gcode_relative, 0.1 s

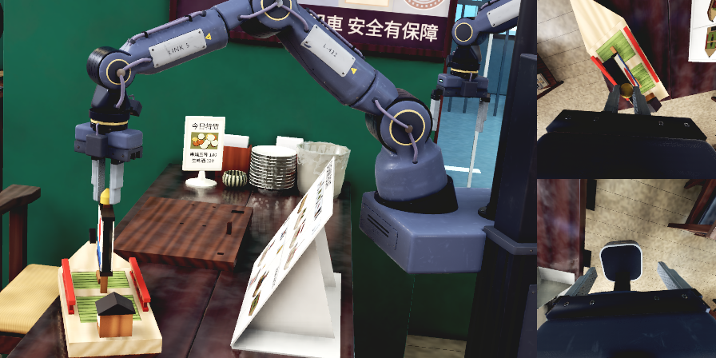R 367 -84 1059, 0 0 -100, 0 -100 0, 110. L 5 761 989, 0 0 -100, -63 -77 1, 23. Base. Camera -1474 885 1433, 93 -26 -26, -25 -97 8

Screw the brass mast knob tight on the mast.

T2 G91 G1 X0.0 Y0.0 Z0.0 A0.0 B0.0 C0.0 S33.7
